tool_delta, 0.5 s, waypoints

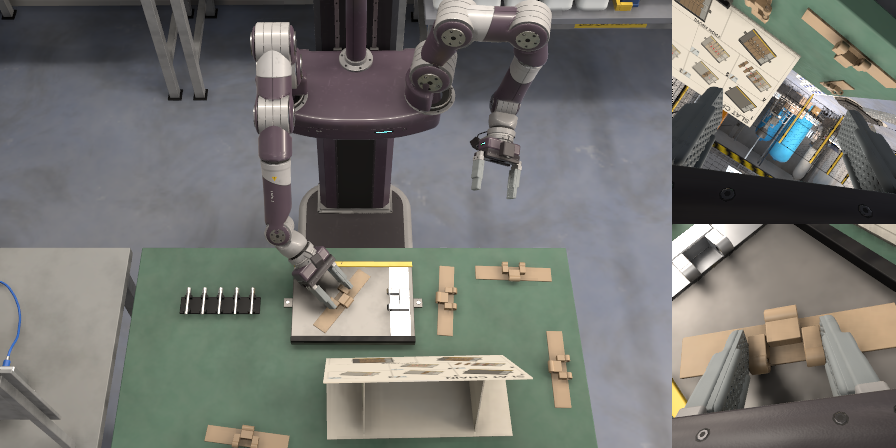R -25 1740 838, 62 64 -46, -59 0 -80, 57. L 364 1634 1071, -16 37 -91, 90 43 2, 94. Base. Camera 1775, -2 86 51, 100 2 0

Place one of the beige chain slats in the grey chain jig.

R545494473500500500488 L500499500500500500500 B500500500
